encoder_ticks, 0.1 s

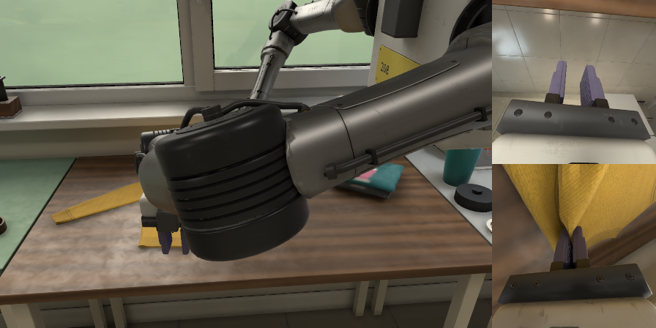R joints 63 70 -116 115 19 -46 1, 378 -387 32, 42 -5 -91, 90 -11 43, 4. L joints 81 25 -108 100 78 -71 -18, 477 71 143, 0 0 -100, -99 11 0, 24. Torso joints 495. Base. Camera 398 636 584, -7 -89 -46, -100 8 -1
2763,2846,725,3362,2259,1524,2061,4,2974,2329,822,3186,2937,1245,1845,24,495,0,0,2048

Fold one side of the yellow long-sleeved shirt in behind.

2711,2848,743,3370,2091,1505,2172,5,2972,2328,821,3183,2935,1247,1844,24,497,0,0,2048
